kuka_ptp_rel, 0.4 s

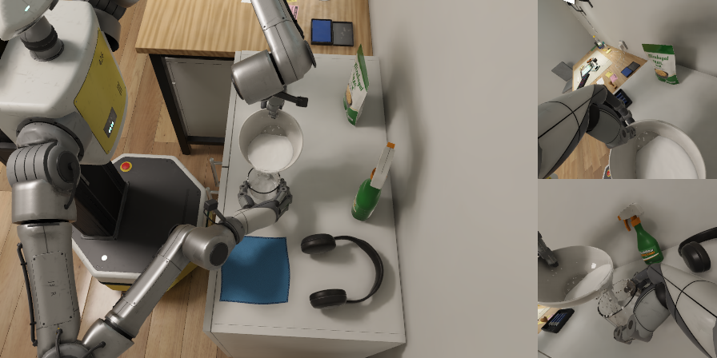R joints 16 72 -36 138 36 -21 103, 514 -158 58, 0 91 -42, 100 0 0, 69, tips 12 8 134, 25 93 136, 7 94 135, -11 92 131. L joints 127 25 -103 78 -65 103 -34, 532 -36 199, -1 -7 -100, -17 -98 7, 1, tips 17 -43 133, 24 -60 135, 6 -59 135, -12 -59 131. Torso joints 551. Camera 541 -616 976, -2 46 -89, 100 5 1

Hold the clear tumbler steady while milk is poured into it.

R: GRIP(53.4)
L: PTP_REL {A1 0.71, A2 -0.37, A3 -0.99, A4 -0.19, A5 0.70, A6 -0.43, A7 -0.37}
L: GRIP(0.0)
